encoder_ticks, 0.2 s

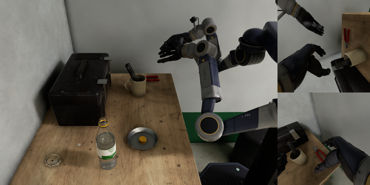R joints 74 55 -33 125 -128 102 -105, 440 -363 184, 56 43 -71, 60 -80 0, 96, tips 15 -10 124, 21 103 125, 4 103 125, -12 104 121, -28 103 103. L joints -9 74 -53 93 32 -67 -41, 501 -205 222, 89 -18 -42, 20 98 0, 56, tips 15 -11 124, 23 -82 126, 7 -82 126, -10 -40 66, -21 -39 59. Torso joints 478. Camera 617 720 663, -1 -82 -57, -100 1 0
2895,2674,1673,3473,587,3203,849,96,15,-10,124,21,103,125,4,103,125,-12,104,121,-28,103,103,1948,2885,1444,3106,2407,1290,1586,56,15,-11,124,23,-82,126,7,-82,126,-10,-40,66,-21,-39,59,478

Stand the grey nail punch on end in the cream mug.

done
